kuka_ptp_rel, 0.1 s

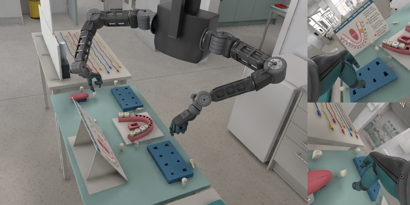R joints 75 70 -112 96 -74 90 13, 306 -407 104, -10 22 -97, -99 -8 8, 27, tips 15 18 124, 15 76 125, 7 44 74, -10 40 66. L joints 92 81 -125 129 -138 33 -139, 414 272 173, 0 1 -100, -87 49 0, 28, tips 15 -17 124, 15 -77 125, 6 -43 74, -10 -40 66. Torso joints 469. Base. Camera 1443 750 1082, -71 -44 -55, -58 81 9

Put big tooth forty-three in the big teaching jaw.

R: PTP_REL {A1 0.55, A2 -0.24, A3 -0.82, A4 3.02, A5 -6.29, A6 1.27, A7 -1.97}
R: GRIP(26.4)
L: PTP_REL {A1 0.03, A2 -0.02, A3 0.01, A4 -0.05, A5 0.07, A6 -0.01, A7 -0.06}
L: GRIP(28.2)
